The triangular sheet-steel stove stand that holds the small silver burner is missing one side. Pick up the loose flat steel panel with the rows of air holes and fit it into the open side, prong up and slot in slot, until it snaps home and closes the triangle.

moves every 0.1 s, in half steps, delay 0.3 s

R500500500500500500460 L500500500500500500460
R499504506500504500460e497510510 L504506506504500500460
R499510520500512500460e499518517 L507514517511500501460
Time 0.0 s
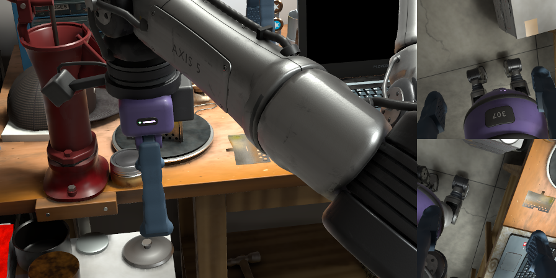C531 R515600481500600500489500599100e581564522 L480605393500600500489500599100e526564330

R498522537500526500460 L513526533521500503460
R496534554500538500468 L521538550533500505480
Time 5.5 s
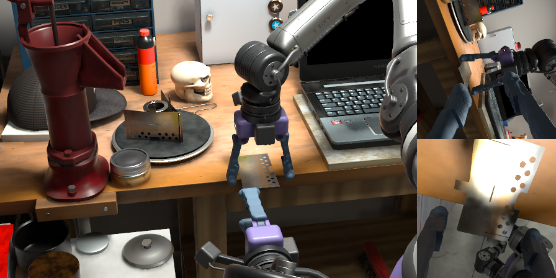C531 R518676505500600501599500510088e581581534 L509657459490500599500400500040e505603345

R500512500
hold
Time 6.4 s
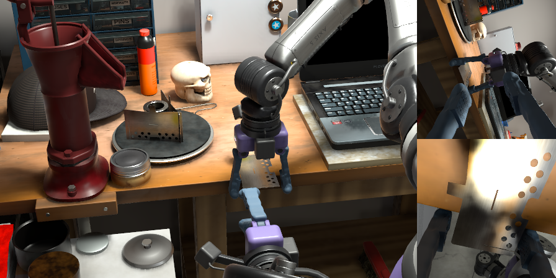C531 R517682504500600500599500510069e577584536 L509657459490500599500400500040e505603345

R500500500500500500490
hold
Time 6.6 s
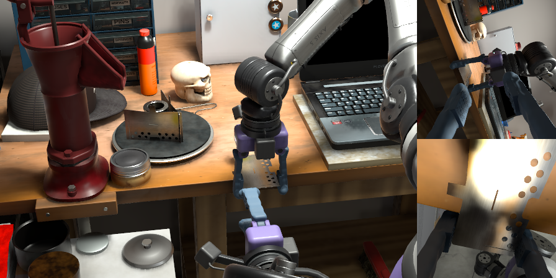C531 R517682504500600500599500510064e577584536 L509657459490500599500400500040e505603345

hold
R500496500 Le497510496
R499490497 L500502504500500500495e494518488
R497474492 L499506515e493532492
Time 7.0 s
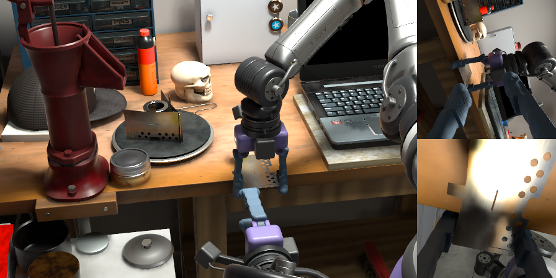C531 R517682504500600500599500510064e577584536 L509657459490500599500400500040e505603345

R493458481 L496510527e493544501
R486452460 L496512536e495550511
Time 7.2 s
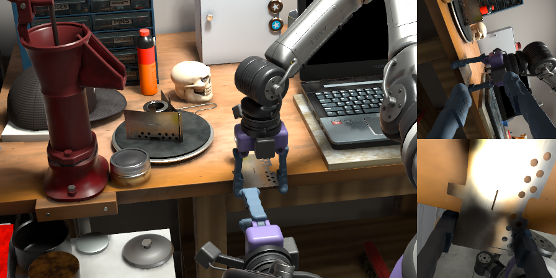C531 R517681504500600500599500510064e577583536 L509657459489500599500400500040e505604345

R478452440 L496516540e498552519
R474462430e448530517 L497514534e499542515
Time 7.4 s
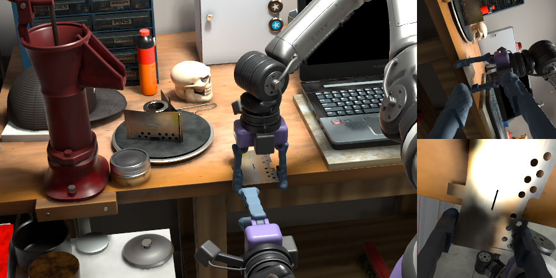C531 R517677503500600500599500510064e578583536 L509658462489500599500400500035e504607344

R471474426 L498508519e500528509
R473486432e424566524 L498504508
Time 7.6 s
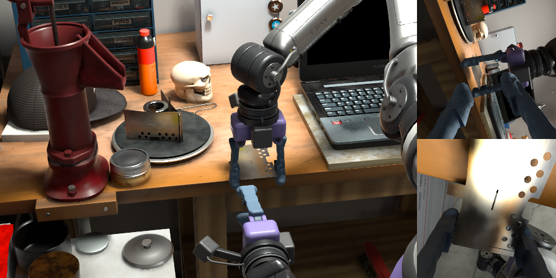C531 R514670496500600501599500510064e576584537 L508660467490500599500400500035e504616346

R477492442e431538509
R479496450e441474480
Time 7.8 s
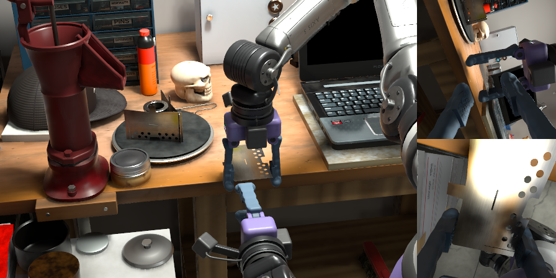C531 R511667488500600501599500510064e568589539 L508661470490500599500400500035e504619347

R488498465e464460478
Re489484490
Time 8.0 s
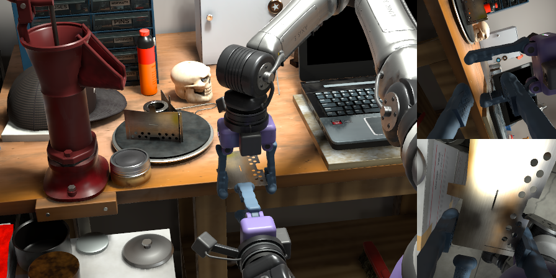C531 R509667482500600501599500510064e563593540 L508661470490500599500400500035e504619347

hold
hold
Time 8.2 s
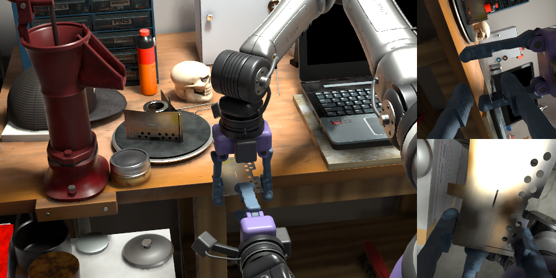C531 R508666478501600501599499510064e556591538 L508661470490500599500400500035e504619347

L499500511500500500493e500512504
L499500521e501524507
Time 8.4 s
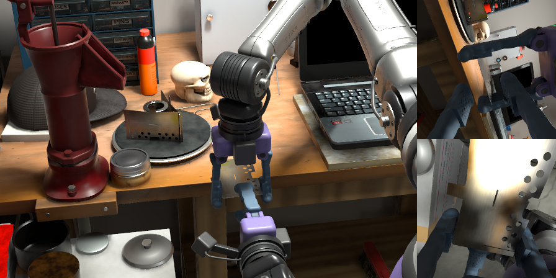C531 R507666477500600500599500510064e555589537 L508661470490500599500400501035e504619347

R500500500 L499502530e503532512
L498502532e504534515
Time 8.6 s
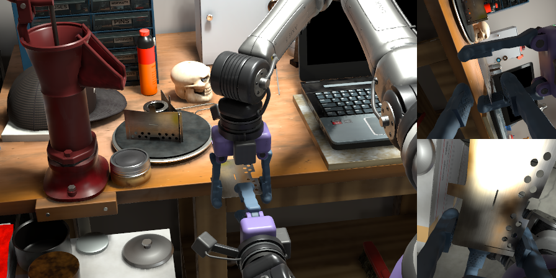C531 R507666477500600500599500510064e555589537 L508661470490500599500400500035e504619347

L498500523e504534511
L499502515501498498472e503526504
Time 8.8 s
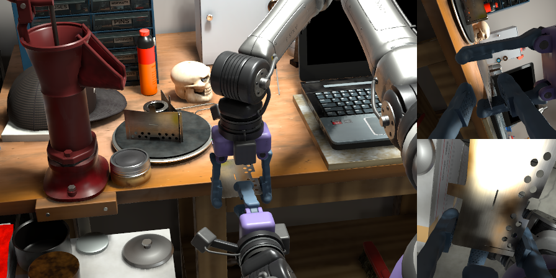C531 R507666477500600500599500510064e555589537 L508661473490500599500400501028e504622348

Le502510505
hold
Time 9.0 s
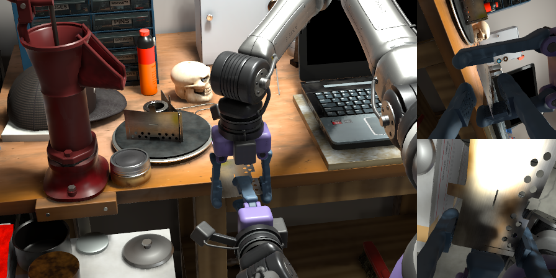C531 R507666477500600500599500510064e555588537 L508662477490500599500400501028e504626350

hold
hold
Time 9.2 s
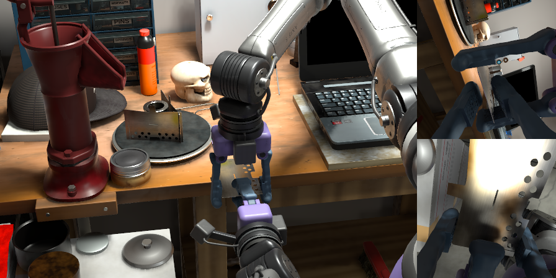C531 R507666477500600500599500510064e555589537 L507661478489500599499400500000e505629350

hold
R500500500500500500521
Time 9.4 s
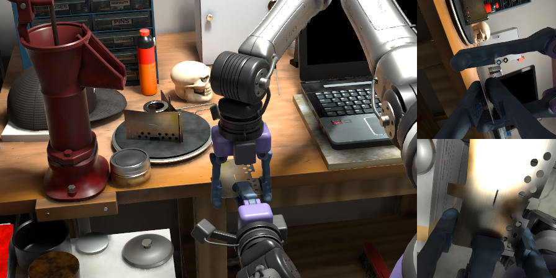C531 R507666477500600500599500510064e555588537 L507661478489500599500400500000e505629350

hold
hold
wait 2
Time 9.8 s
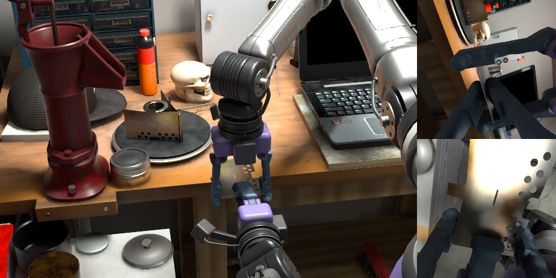C531 R507666477500600500599500510064e555588537 L507662478489500599500400500000e505629351

hold
R500498500
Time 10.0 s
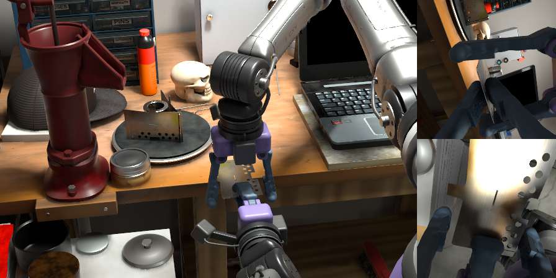C531 R507666477500600500599500510085e555588537 L507662478489500599499400500000e505629350

R500488500
R500476500500500500460 L500500500501500503500
R500458500500506500460 L500500500499500506500
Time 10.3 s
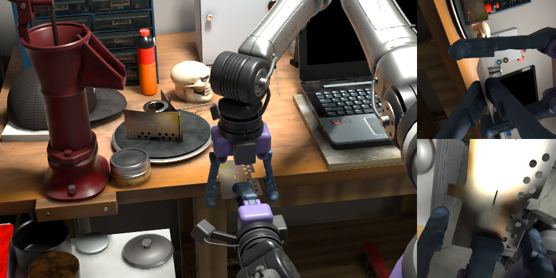C531 R507666477500600500599500510085e555588537 L507662478489500599499400500000e505629350

R500444500500516500460 L500500500497500516500
R499446502500538500500 L500500500494502539500e500500500
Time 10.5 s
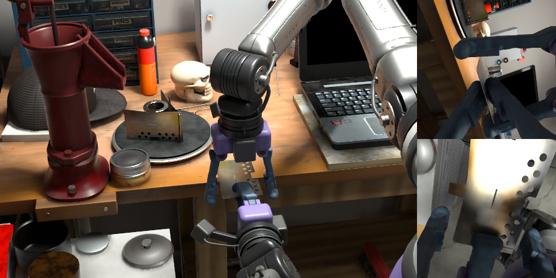C531 R507664477500600500599500510085e556588537 L507662478489500599500400500000e505629350

R500454504500560500472 L500500500493502561500e500506500
R500462504500572500500 L498500499494500573500e500502500
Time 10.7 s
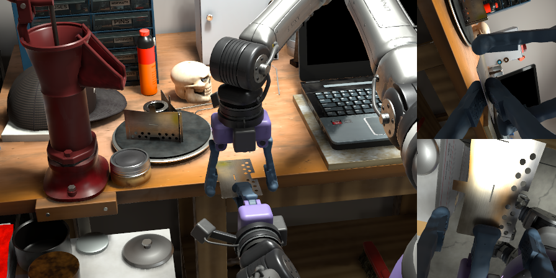C531 R507659477500600500600500507077e557587537 L507662478489500599503400501000e505629351

R499464506500578500500 L500498500493500579500e500504500
R499466511500580500500 L500500500492500581500e500502500
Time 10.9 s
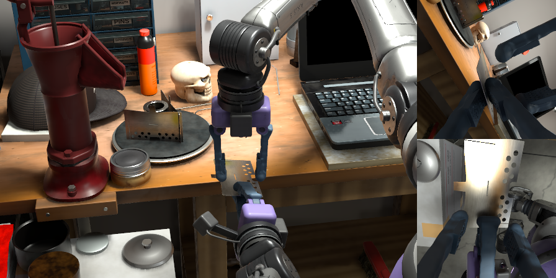C531 R507653477500600500599500489045e559584536 L507662478489501599522403503000e505628351

R499470517500580500500 L500500500490500582500e500496500
R497478525498580499500 L502500501490498582500e500500500
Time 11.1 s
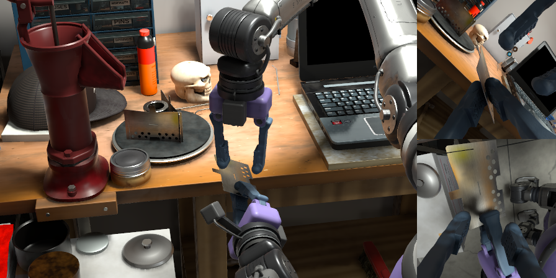C531 R507648478499600500589501454038e563579533 L507661478490500599556418506000e505628351

R497486530498580499500e530470479 L500500500492500581500e500502500
R496496531501580498500 L500500500491500578500e500500500
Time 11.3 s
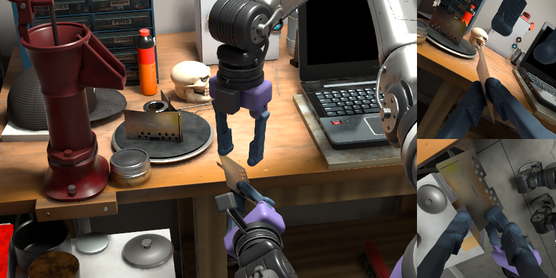C531 R507645479500600500575501434038e565577532 L507662478490500599574433508000e505628351

R499504530503574499500 L500500500493500570500e500494500
R499506520502544501500 L500500500495500542500
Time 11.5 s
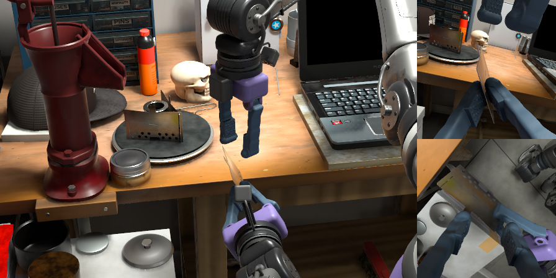C531 R507643482500600499551500414038e569574531 L507662478489500599591459510000e505628351

R498502508
R499500502500502500500 L500500500
